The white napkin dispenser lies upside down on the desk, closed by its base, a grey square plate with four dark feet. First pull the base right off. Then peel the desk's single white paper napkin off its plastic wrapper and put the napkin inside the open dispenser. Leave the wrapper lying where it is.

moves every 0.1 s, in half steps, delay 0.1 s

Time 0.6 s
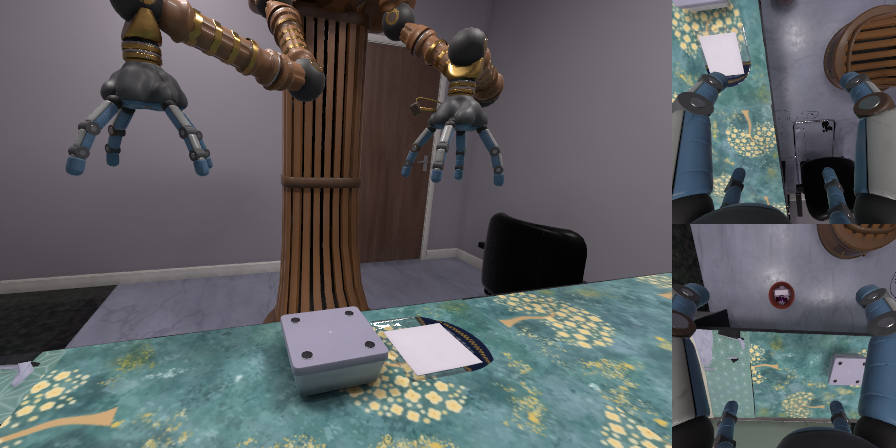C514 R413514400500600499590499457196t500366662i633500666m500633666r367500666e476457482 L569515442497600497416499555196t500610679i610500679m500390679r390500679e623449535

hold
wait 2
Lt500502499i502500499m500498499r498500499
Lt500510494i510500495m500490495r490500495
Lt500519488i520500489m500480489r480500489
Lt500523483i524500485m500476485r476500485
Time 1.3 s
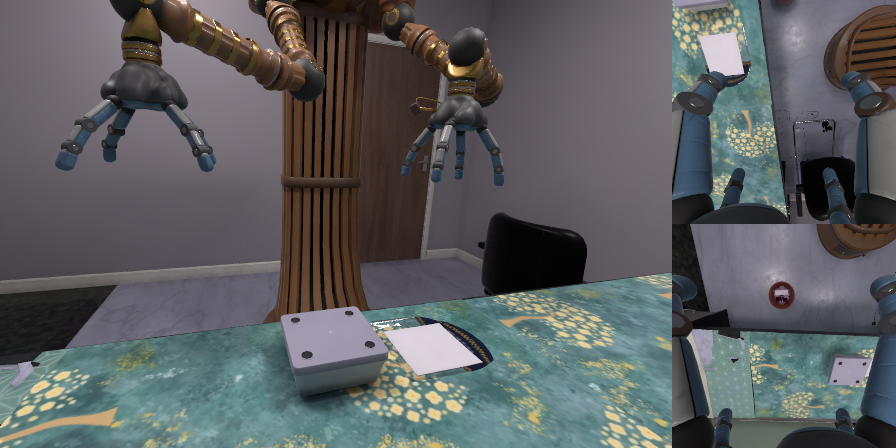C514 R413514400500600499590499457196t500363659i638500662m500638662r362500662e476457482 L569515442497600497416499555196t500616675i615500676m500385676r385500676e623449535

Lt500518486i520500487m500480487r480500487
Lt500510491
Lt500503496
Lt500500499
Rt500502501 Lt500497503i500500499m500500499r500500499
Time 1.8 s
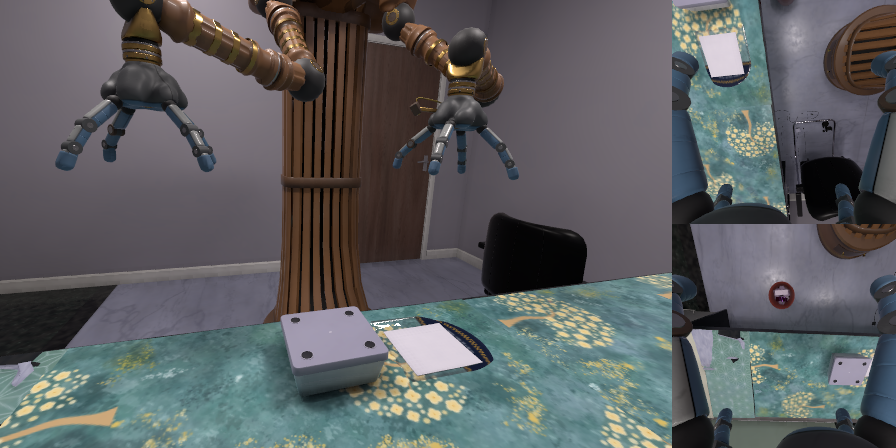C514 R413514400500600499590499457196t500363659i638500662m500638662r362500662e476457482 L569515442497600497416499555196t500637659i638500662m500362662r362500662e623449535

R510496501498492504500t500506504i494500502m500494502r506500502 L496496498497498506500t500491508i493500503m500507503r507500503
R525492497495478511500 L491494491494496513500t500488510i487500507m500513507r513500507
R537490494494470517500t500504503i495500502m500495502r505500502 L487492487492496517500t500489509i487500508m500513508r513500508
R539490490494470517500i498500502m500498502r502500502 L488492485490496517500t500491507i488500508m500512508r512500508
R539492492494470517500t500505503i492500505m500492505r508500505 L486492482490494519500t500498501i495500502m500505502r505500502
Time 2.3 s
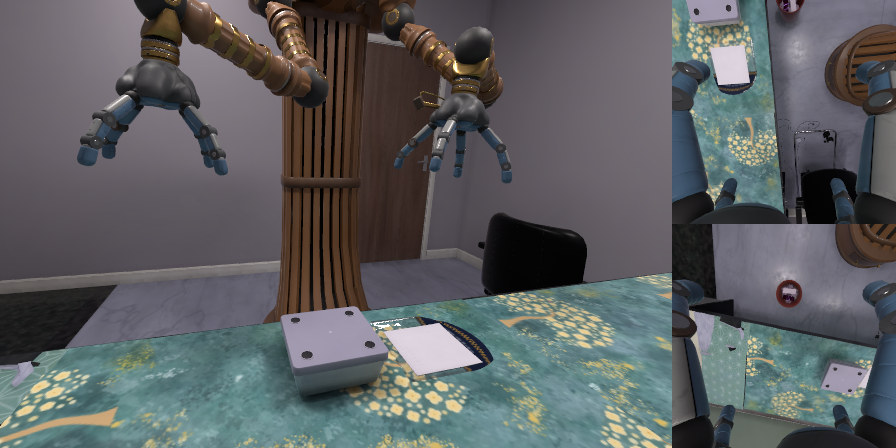C514 R419513398490599494596508475196t500369663i632500665m500632665r368500665e479462490 L566514438486599492415492553196t500623671i624500670m500376670r376500670e622452538

R537492492494468517500t500497498i499500501m500499501r501500501 L486492482492494519500t500490504i484500506m500516506r516500506
R537492492494468517500t500500499i495500502m500495502r505500502e514518534 L486492484492494519500t500499501i498500502m500502502r502500502
R535492492494468517500t500498500i504500497m500504497r496500497 L486492484490494519500t500497501i494500503m500506503r506500503
R537492492494468517500t500500501 L486492482490494519500t500490503i482500506m500518506r518500506
R535492494494470517500 L486494484490496519500t500501500i501500500m500499500r499500500e493512509
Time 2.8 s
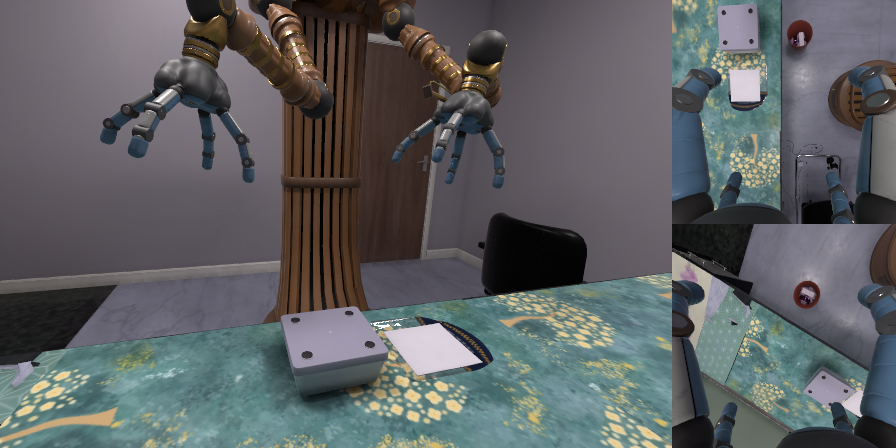C514 R429511394476596484597525505196t500369664i629500666m500629666r371500666e482469501 L562512433469594483415481549196t500616674i612500675m500388675r388500675e620457542

R537492492494470517500 L486492484490496519500t500493504i492500504m500508504r508500504
R535492492494468515500 L486492484490494519500t500506500i512500497m500488497r488500497
R535492492492468515500 L484494482490494519500t500505498i509500496m500491496r491500496
R535492492492468517500 L484492482490494519500
R535492494494468517500e497516530 L484492484492494519500t500503498
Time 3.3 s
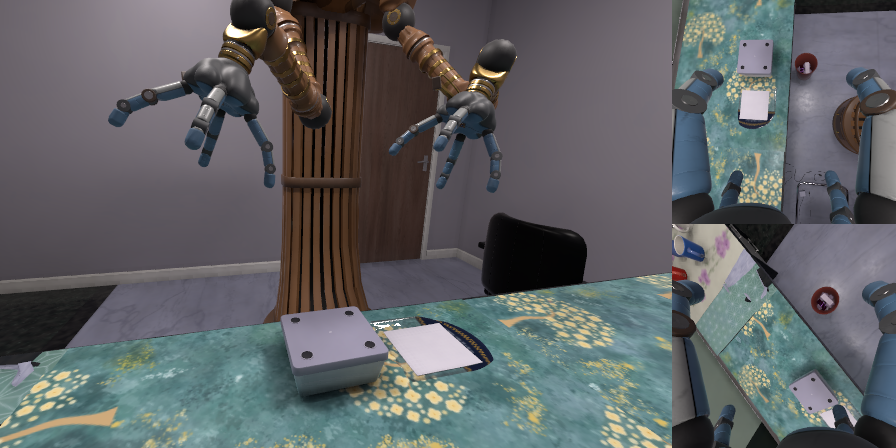C514 R439508391468590470586541531196t500369664i631500665m500631665r369500665e480476511 L558510427454585473417469547196t500619673i618500674m500382674r382500674e617462546

R533492494494470517500 L486492484492494519500i502500499m500498499r498500499
R535492492494470517500 L484494484490494519500
R535494492494468515500 L484494482490494517500
R533494494492468515500 L484494484490494517500
R533492494492468517500 L484492484490494519500
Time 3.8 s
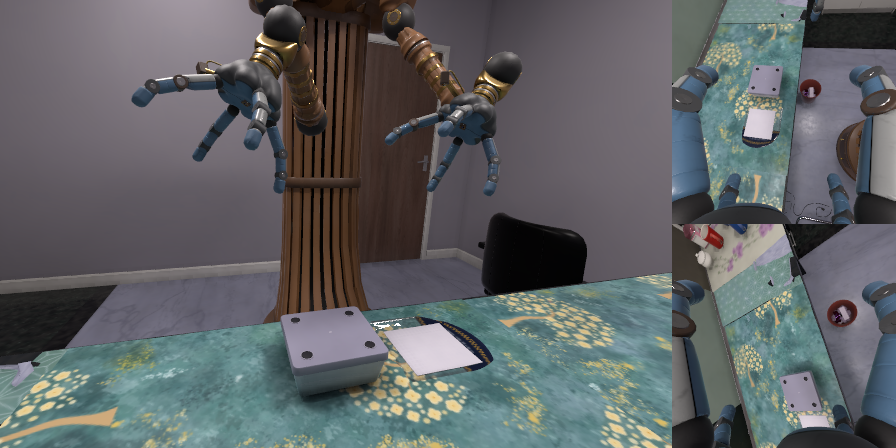C514 R449506388465582455565556552196t500369664i631500665m500631665r369500665e476481520 L553508421442573464421459545196t500620673i620500673m500380673r380500673e612467549

R533492492494468517500 L484492484490494519500
R533492492494470515500 L484494482490494519500e486510500
R533492492492470515500 L484494482492494519500
R535492492492468517500 L486494484492494519500
R533492494494468517500 L484494484490494519500
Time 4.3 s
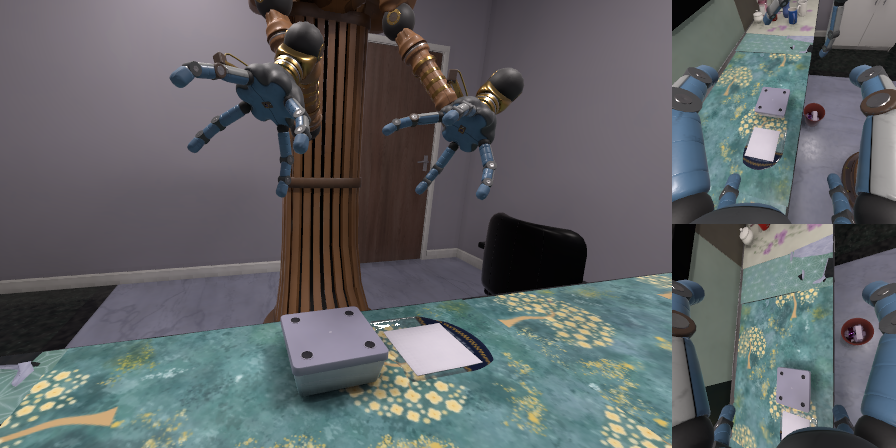C514 R459504385468573440536568563196t500369664i631500665m500631665r369500665e470485526 L549506416432558456427448545196t500620673i620500673m500380673r380500673e607471551

R533492494494468515500 L484494484490494519500
R531494493492468515500 L482492484490494519500
R531492491492468517500 L482494484490494519500
R533492492494468517500 L484494482490494517500
R533492492494468515500e493504509 L486494482492494517500
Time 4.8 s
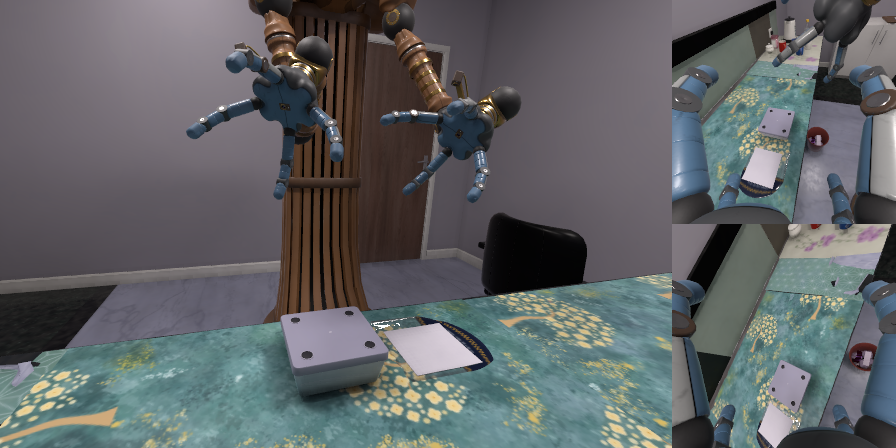C514 R469502382476565428503575566196t500369664i631500665m500631665r369500665e465487531 L545504410425541448434440546196t500620673i620500673m500380673r380500673e601475552

R527494493494472513500e495504509 L483494486492496517500
R521494496495478509500 L489494491492496513500
R517492496495482509500 L491496493495496511500
R517492496495484508500e478502496 L491496493495496509500
R512496497497488506500e469504491 L491496495495496508500
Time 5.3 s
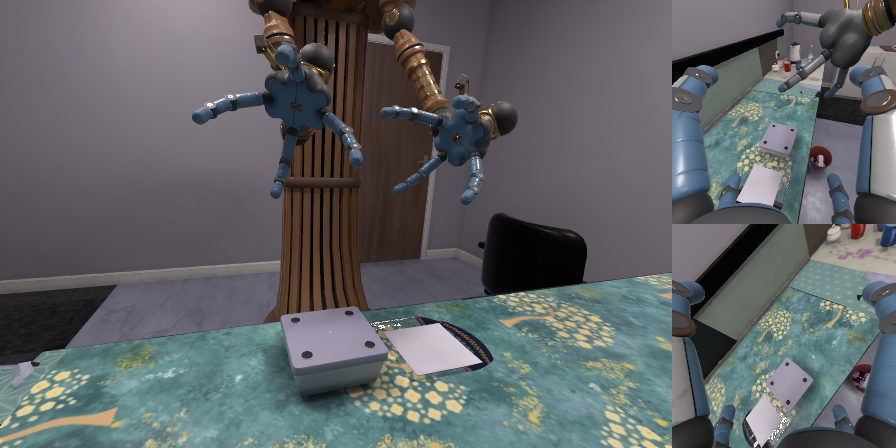C514 R476500379486559421481577561196t500369664i631500665m500631665r369500665e461488532 L542503406423528443441435548196t500620673i620500673m500380673r380500673e596477551

R504498498498490504500e471502491 L492496495497498506500
R506498501498492502500e477502491
R506496501498492504500e477502489 L496496498498498504500
R506496499498492504500e477500487 L496498500
R506498501498494502500e477500487 L496498500498498504500
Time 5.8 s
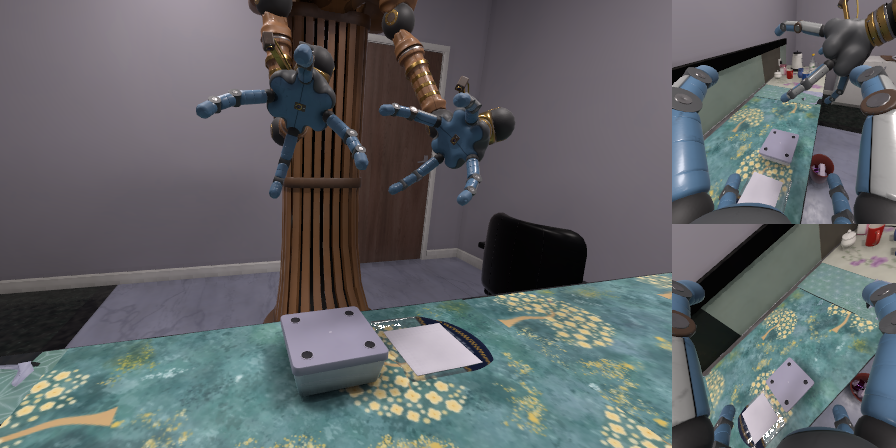C514 R479499378489557419473577558196t500369664i631500665m500631665r369500665e453489531 L540502405423524441443433548196t500620673i620500673m500380673r380500673e594477551

R506498501498494502500e477500487 L496496498498498504500
R506496499500492504500e477498485 L494498497498500504500
R506496499500492504500e477498485 L494496497498500504500
R508498501498492504500e475498487 L496498500497498506500
R508496501498492504500e473498485 L496498500
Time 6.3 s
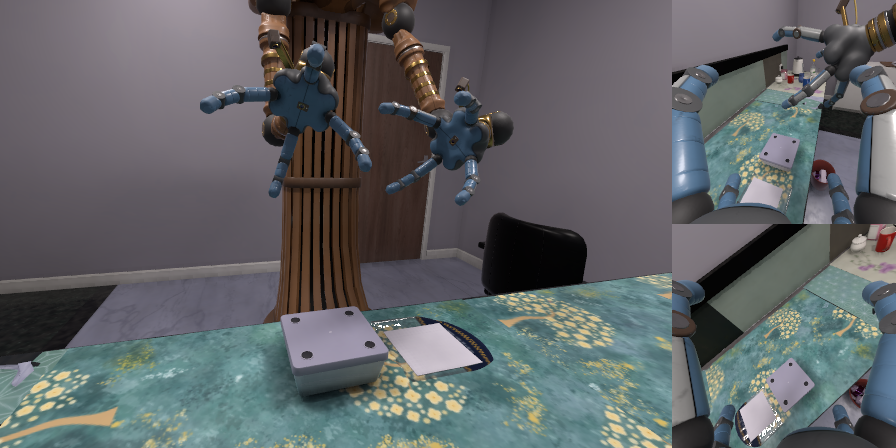C514 R481499378492556418467577555196t500369664i631500665m500631665r369500665e447489528 L540502403422519440445432549196t500620673i620500673m500380673r380500673e593478550

R506496501500492502500e474496483 L494496499498498504500
R506496499500492502500e474496483 L494496497498498504500
R508496499498492504500e474496483 L494498497497498506500
R508498501498492504500e472496483 L496496498
R506498501500492504500e472494481 L496496500498500504500
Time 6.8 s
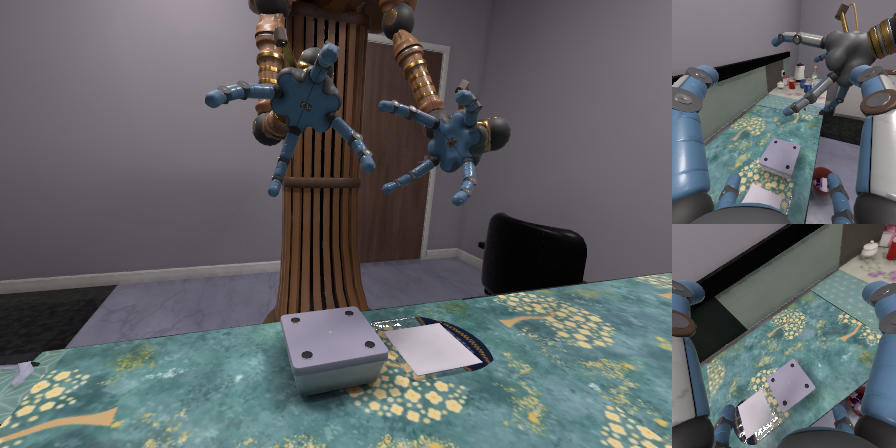C514 R483499377496555416460576551196t500369664i631500665m500631665r369500665e439489526 L538502402423515439447431549196t500620673i620500673m500380673r380500673e591478549

R506496499500492504500e474494481 L496496500497500506500
R508496499500490504500e470492479 L496498500
R514496498497488506500e457488471 L498498500500498502500
R517492496497484508500e444484464
R516494498497482510500e442480459
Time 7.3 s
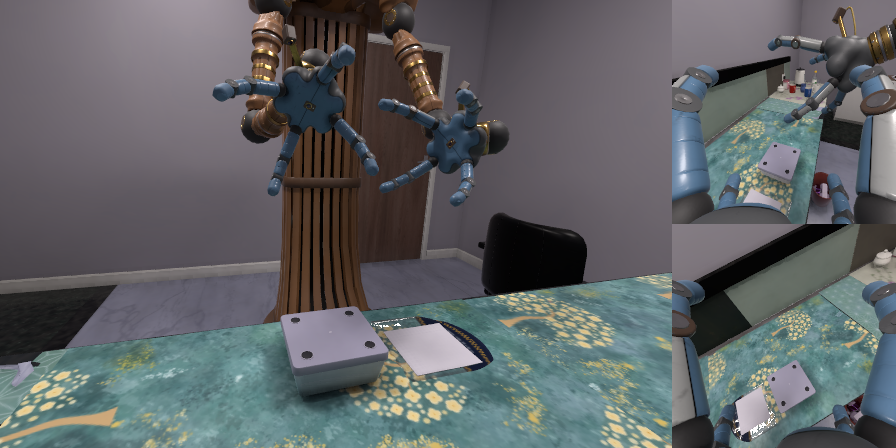C514 R487498376502553415450574545196t500369664i631500665m500631665r369500665e429487520 L538501401423512438449430550196t500620673i620500673m500380673r380500673e590478549

R521492494497478512500e431472450
R527492491496472514500e418458437
R531492491496468516500e412446426
R533490492496466516500e416436420
R533490490496466516500e425428417
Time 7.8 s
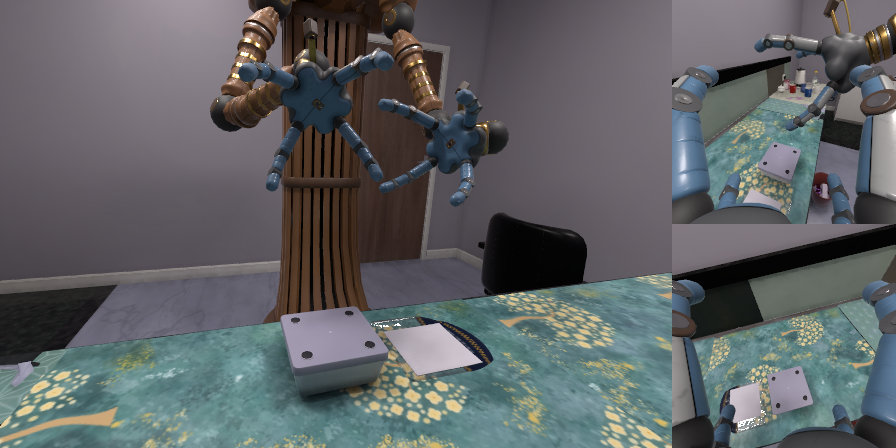C514 R495496373516550415431567526196t500369664i631500665m500631665r369500665e409476505 L538501401423512438449430549196t500620673i620500673m500380673r380500673e590478549

R533488490496468516500e433420414
R525490493497476512500e455436435
hold
R506492503500496500500
hold
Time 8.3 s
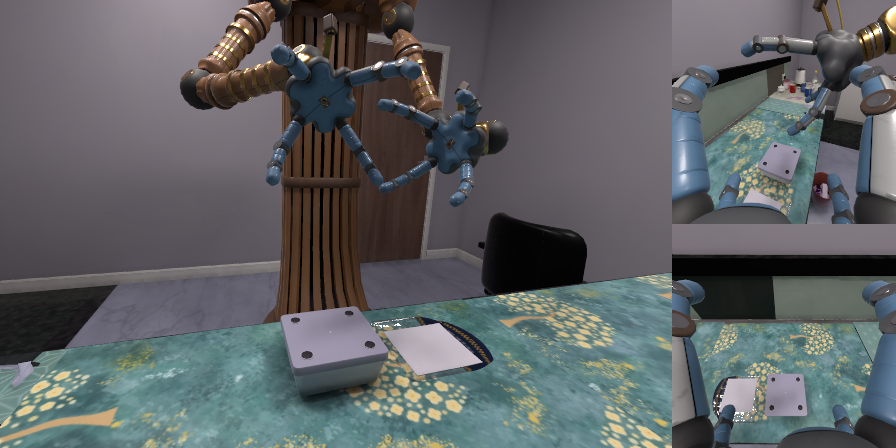C514 R500495372526550417422561512196t500369664i631500665m500631665r369500665e399464494 L538501401423512438449430549196t500620673i620500673m500380673r380500673e590478549

R502496502
hold
hold
R502496502 L500496504
L499494506
R502496504
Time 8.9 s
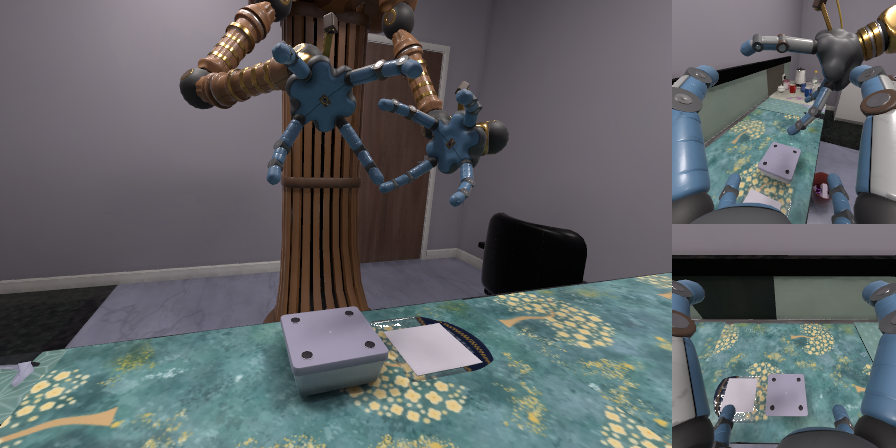C514 R500495371526550417422561512196t500369664i631500665m500631665r369500665e399464493 L538501401423512438449430550196t500620673i620500673m500380673r380500673e590478549

hold
hold
L502500502
R500504502e503502494 L502504502e505500491
R500514502e503512494 L500512504e505510492
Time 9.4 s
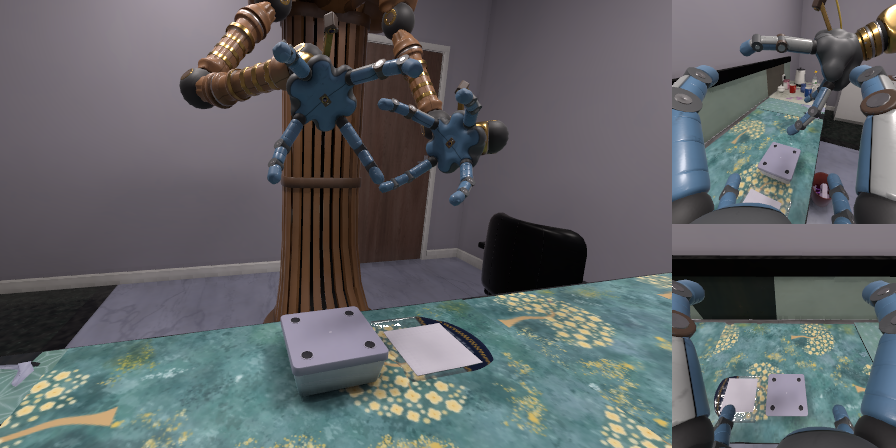C514 R500495372526550417422561512196t500369664i631500665m500631665r369500665e399464493 L538501401423512438449430550196t500620673i620500673m500380673r380500673e590478549

R502524504e503524494 L500524504e503522492
R502532504e503534494 L500534504e501532492
R500540502e505540494 L502540502e499536492
R500548502e506542497 L502548502e499538490
R502546502e504542496 L500546504e499538490
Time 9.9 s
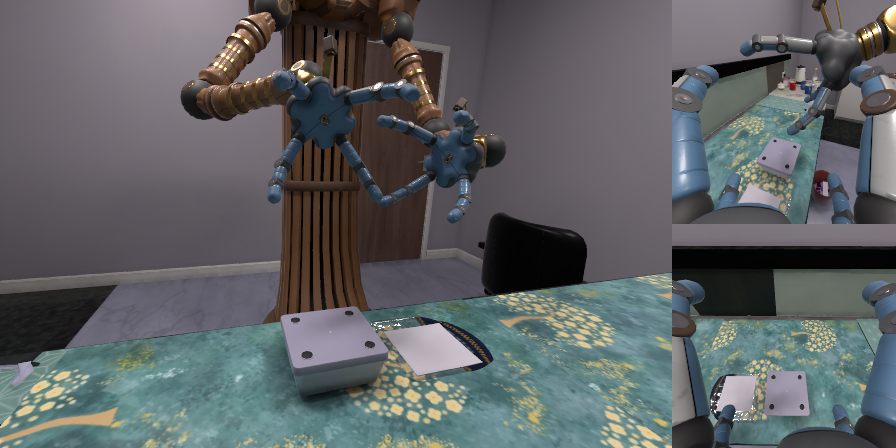C514 R500506372526550417422561512196t500369664i631500665m500631665r369500665e399474493 L538512401423512438449430549196t500620673i620500673m500380673r380500673e590488549

R502542504e504540496 L500542504e501538492
R500536504e503538494 L502536504e501536492
R500536504e503538494 L502536502e501536492
R500538502e505538494 L500538502e501536492
R500538502e505538494 L500538502e503536492
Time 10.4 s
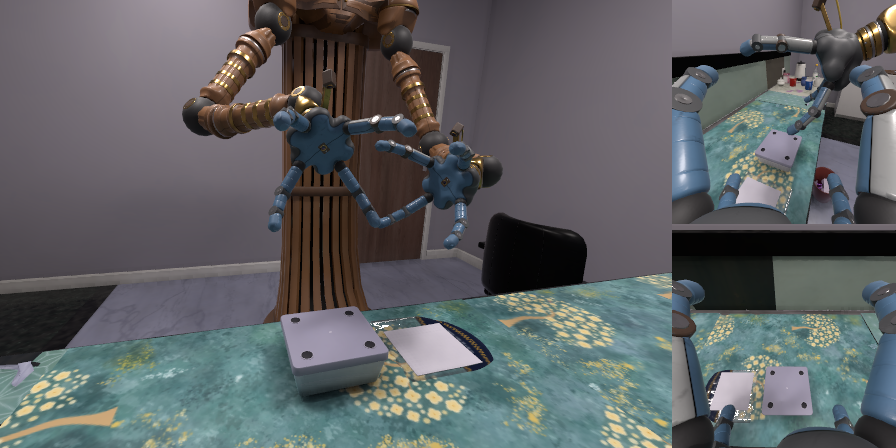C514 R500518372526550417422561512196t500369664i631500665m500631665r369500665e399486494 L538524401423512438449430550196t500620673i620500673m500380673r380500673e590499549

R502538502e505538494 L502538504e503536492
R502536502e505538494 L502536504e501536492
R500538504e504538496 L500538504e499536492
R500536504e503536494 L500536502e501536492
R500538502e503538494 L502538502e501536492
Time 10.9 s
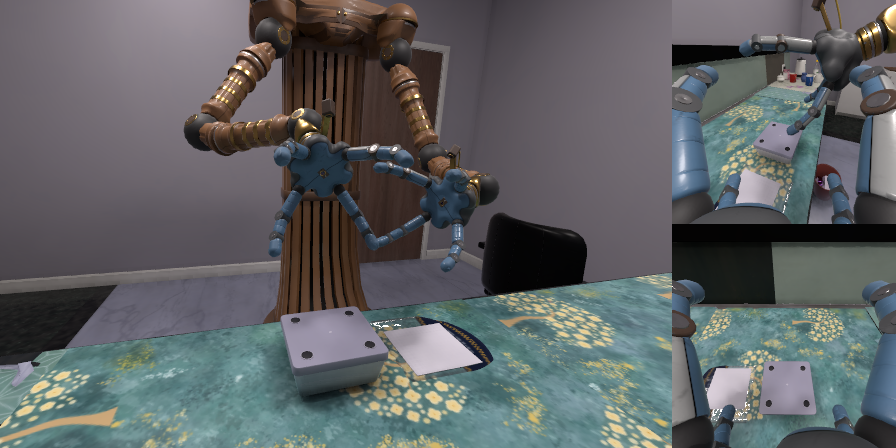C514 R500529372526550417422561512196t500369664i631500665m500631665r369500665e399496494 L538535402423512438449430550196t500620673i620500673m500380673r380500673e590510549

R502536502e503538494 L502536502e503536492
R502538502e505538494 L500538504e501536492
R500534502e503536494 L500534504e501536494
R500536502e502538496 L500536504e501536492
R500536504e502538496 L502536502e501536492
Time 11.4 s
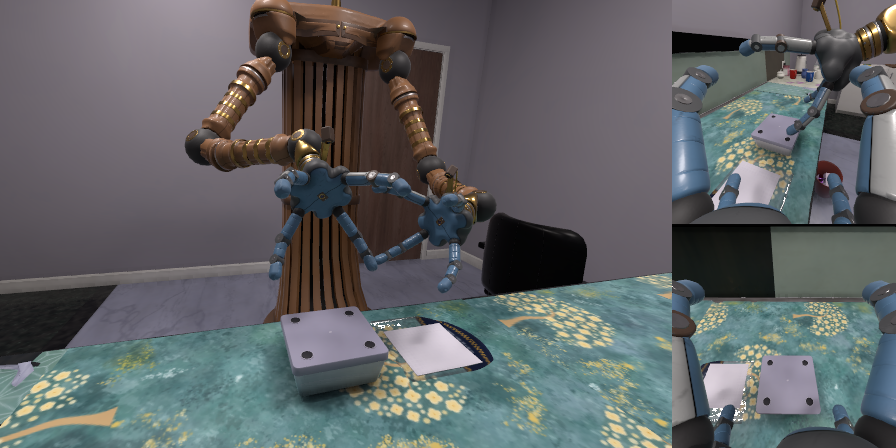C514 R500539372526550417422561512196t500369664i631500665m500631665r369500665e399507493 L538546402423512438449430550196t500620673i620500673m500380673r380500673e590521549

R502538504e502538496 L502538502e501536492
R500538502e505538494 L500538502e501536492
R500536502e503538494 L500534502e503536492
R500528502e501536492 L502528502e505536494
R502518502e501528492 L502518504e505528494
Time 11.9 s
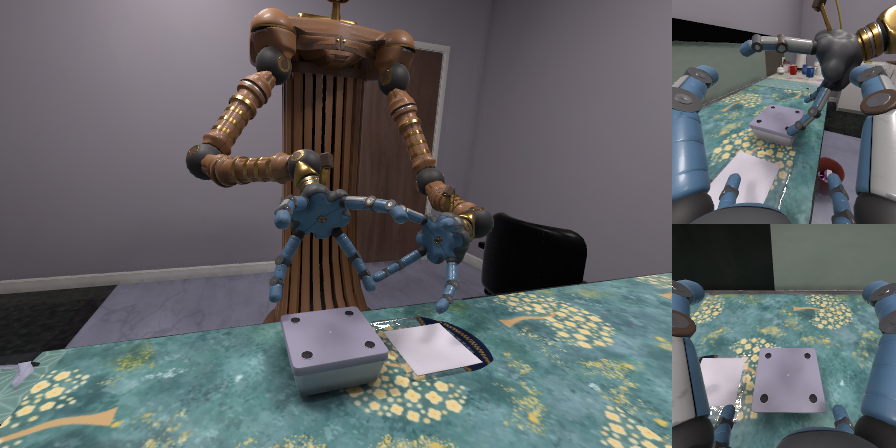C514 R500550372526550417422561512196t500369664i631500665m500631665r369500665e399518493 L538556401423512438449430549196t500620673i620500673m500380673r380500673e591532549

R502508502e503512494 L500508504e503512494
Re504502496 Le501500492
hold
hold
hold
R498508496e496484483
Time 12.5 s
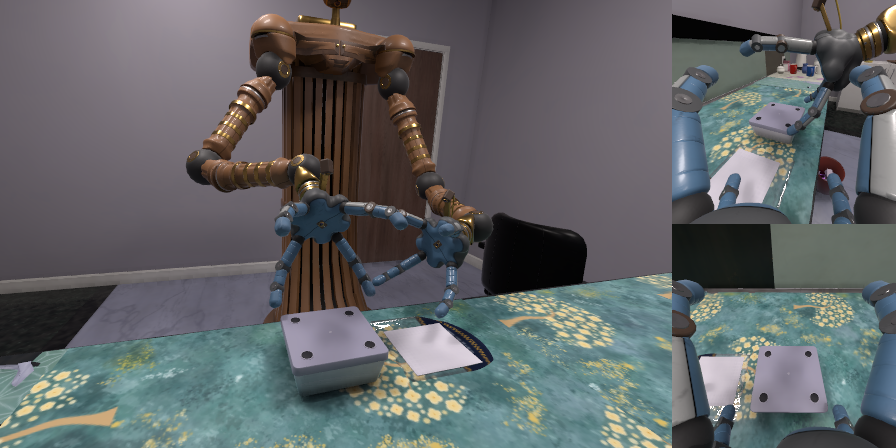C514 R500551372526550417422561512196t500369664i631500665m500631665r369500665e399520493 L538557402423512438449430550196t500620673i620500673m500380673r380500673e591534549

R495518487e489470471
R494526485e490466467
R497528490e493470469
R501526492e499478474
R501524494e502484480
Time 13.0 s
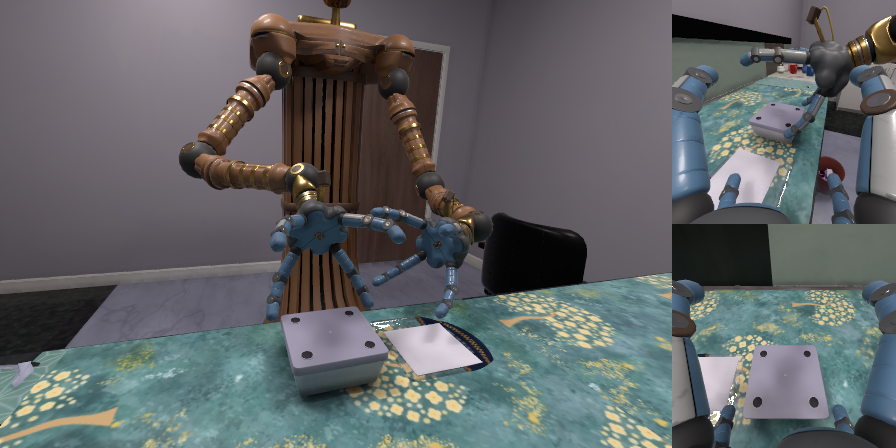C514 R500557368526550417422561512196t500369664i631500665m500631665r369500665e396513486 L538557401423512438449430549196t500620673i620500673m500380673r380500673e591534549

R500516498e502486482
R502512500t500504503i497500502m500497502r503500502e502484484
R502508502t500509507i491500506m500491506r509500506e502484484
R500502502t500512510i488500509m500488509r512500509e500482484
R500500504t500511508i488500508m500501499r512500508e498482484
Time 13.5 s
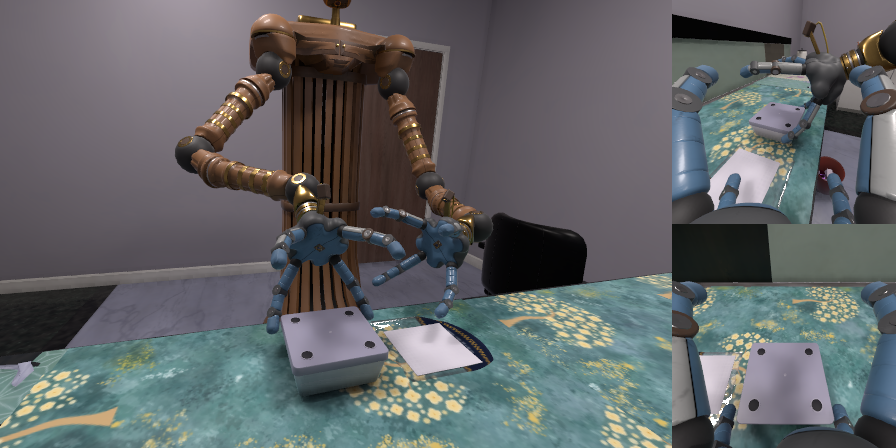C514 R500562367526550417422561512196t500374668i626500668m500627668r374500668e395509483 L538557402423512438449430550196t500620673i620500673m500380673r380500673e591534549

R500500504t500510507i488500508r499500499e498482484 L500498502t500496503i498500502m500502502r502500502
R500502504t500510505i487500506e500484484 L491502495t500496502i497500501m500503501r503500501
R500504504t500508504i488500504e500484486 L479506486t500491503i490500504m500510504r510500504
R500504504t500507502i496500502e500484486 L476508483t500499500i497500501m500503501r503500501
R500502504t500505501i497500501e500484486 L476508483t500496502i492500504m500508504r508500504
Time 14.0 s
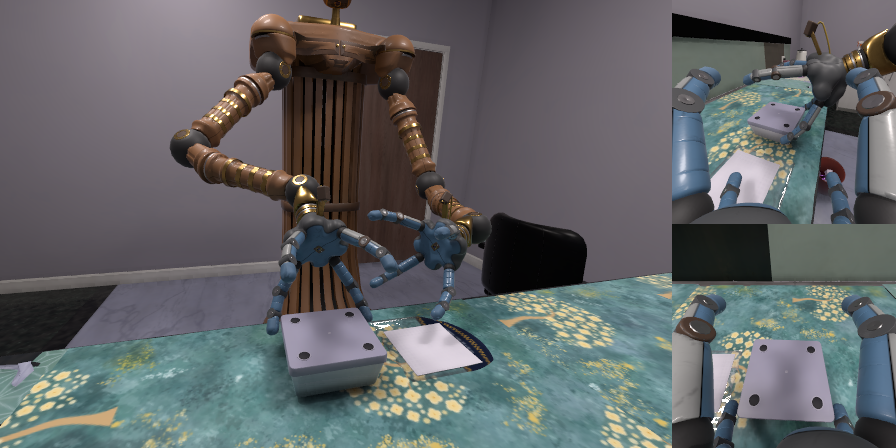C514 R500563368526550417422561512196t500390678i608500678m500629666r375500669e394505480 L534558399422512438449430550196t500613676i614500675m500386675r386500675e590533546

R499502506t500495497i493500502m500495503r505500503 L478508483t500492503i486500505m500514505r514500505
R499500506500498500500t500501500i480500505m500484508r516500507 L475508485t500488504i482500506m500518506r518500506
R497498508500492500500t500495499i499500500m500496503r504500503e491482491 L475508485t500503499i504500499m500496499r495500499
R495496511500486500500t500504502m500503499r498500500e477464485 L477508485t500510496i514500495m500486495r486500495
R490496515500478500500t500499500i498500500m499496502r503502502e466448480 L478508483t500511496r485500495
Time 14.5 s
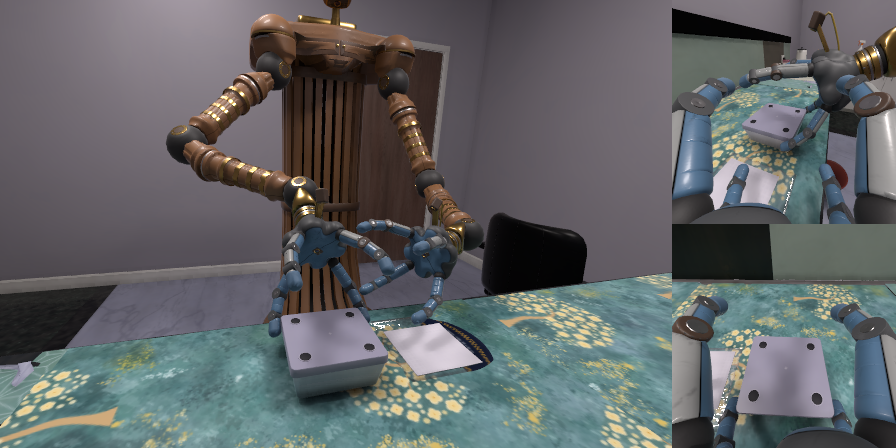C514 R499563369529550418422561509196t500390678i598500681m501623670r381498672e390501478 L528561394422512438449430550194t500608678i605500679m500395679r395500679e587531539

R488498519502472500500t500510502i477500503m499480508r520501507 L475508485
R484498518502470500500t500520505i459500503m500464512r537501511 L475506485
R484496520500470500500t500522505i463500500m499465510r536501509e465442486 L478508483i501500500m500499500
R488496519500474500500i477500499m496469508r531505507e474438479 L478506483498500500500
R490496515502478500500t500485496i538500496m496495504r500508501e482450482 L479506488
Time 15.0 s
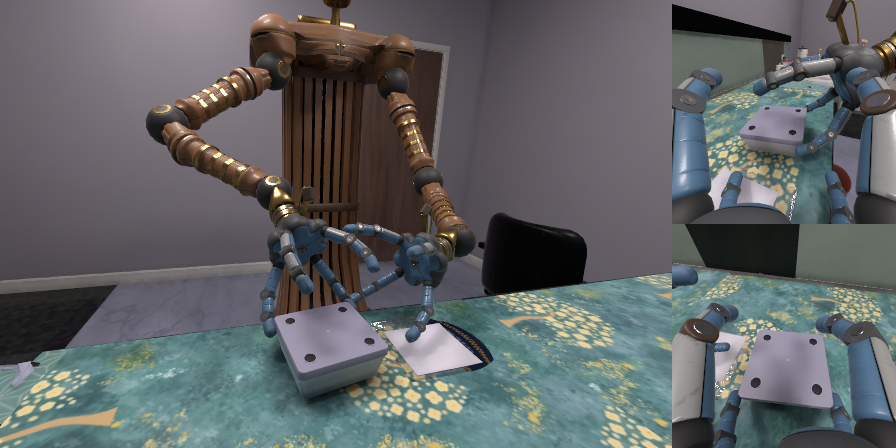C514 R496563374548549428422561489179t500411683i563500682m509609675r396490678e379486475 L521564389422512438449430550196t500617675i616500675m500384675r384500676e583528532

R495498509502486500500t500481496m493496505r497512501e493472489 L489502495
Rt500484496m491495505r497513501
Rm491491505r503512502
Rm490489504r507509502
Rm489487504r510510503
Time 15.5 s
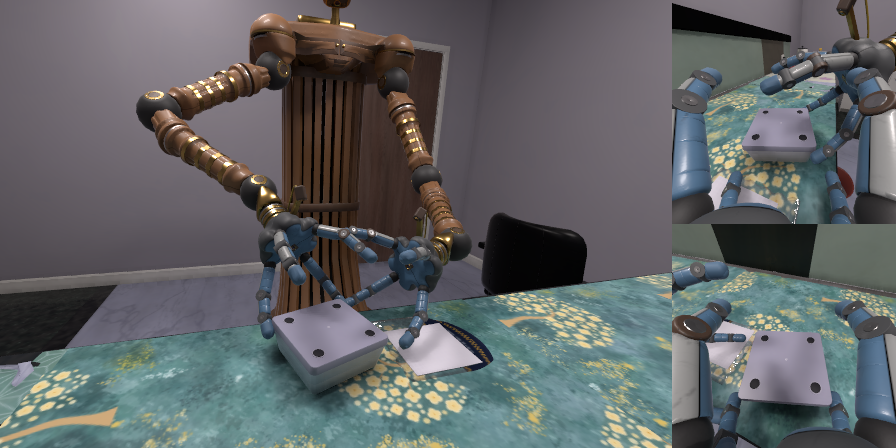C514 R495563375554550432423561483196t500394679i604500679m507613677r386496676e378483475 L519565387422512438449430550196t500616675i616500675m500384675r384500676e582527531

Rm488486505r512510504
Rm488485505r515511505
Rm487484505r517512506
Rm486482505r519513506
Rm485481505r521513506
Rm485480505r523514506
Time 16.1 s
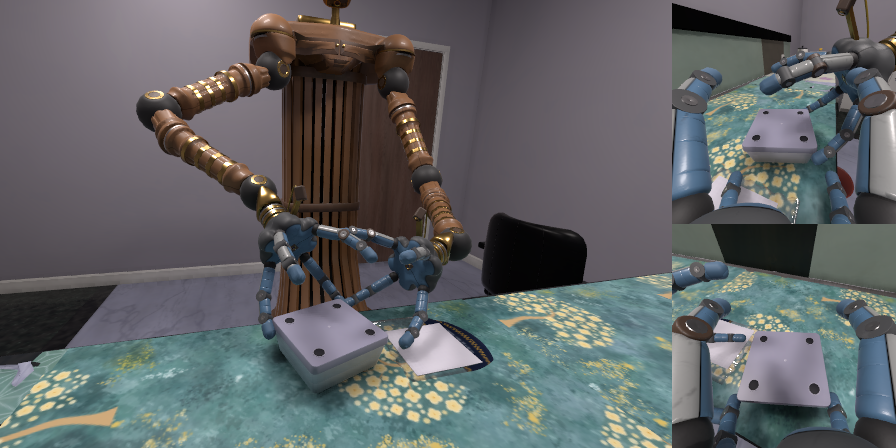C514 R495563375554550433423561483196t500394679i605500679m503612677r384497675e378483475 L519565387422512438449430550196t500616675i616500675m500384675r384500676e582527531

Rm484479505r525515506
Rm484477506r527516507
Rm483476506r528517507
Rm482474506r529518507
Rm482473506r531518507
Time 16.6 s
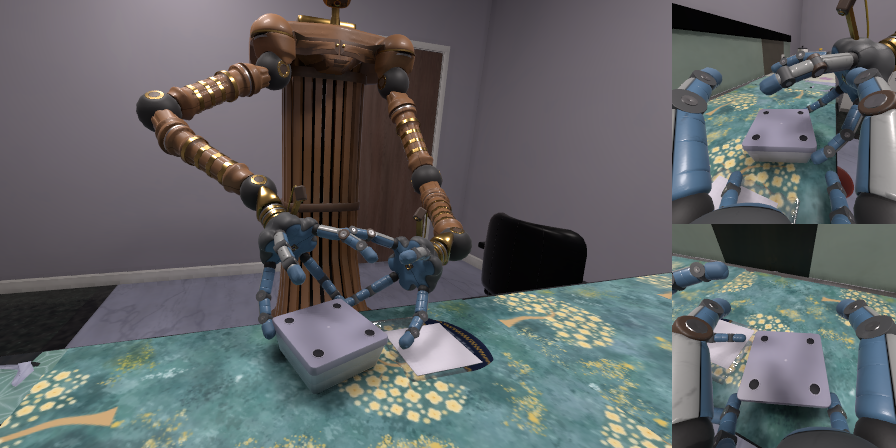C514 R495563375554550433423561483196t500394679i605500679m503612676r386496676e378483475 L519565387422512438449430550196t500616675i616500675m500384675r384500676e582527531

Rm481472506r533519507
Rm500495501r506501501
Rm510513498r485490498
Rm511517497r480489497
R502490502t500497500i504500500m509516497r482491497 L505498507
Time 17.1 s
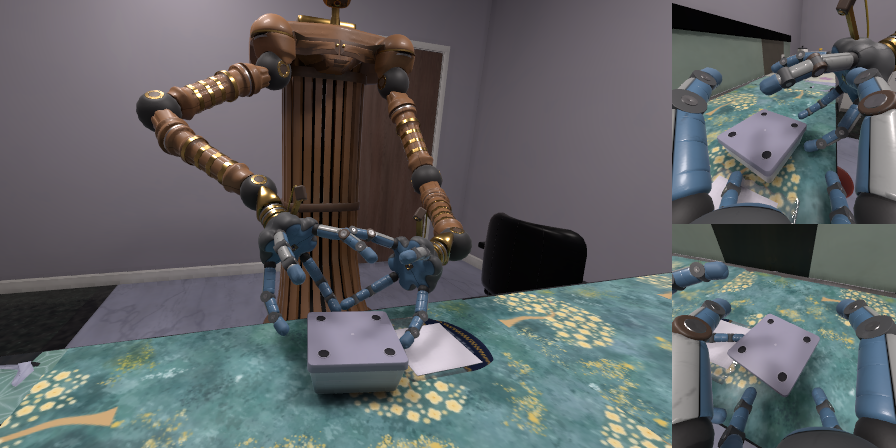C514 R495563375554550433423561483186t500394679i605500679m495599681r401505681e378483475 L519565387422512438449430550196t500616675i616500675m500384675r384500676e582527531

R502474502t500490497i510500497m505516495r484495495 L518494516
R506460501500504500500t500486494i514500494m503517493r483497493 L531490528
R515458496500512500500t500483490i517500490m501518490r482499490 L542488535
R523468489500520500500t500483488i518500488m500519488r481500488 L548486538
R530478483502528502500t500487488i516500489m500516489r484500489 L546488537
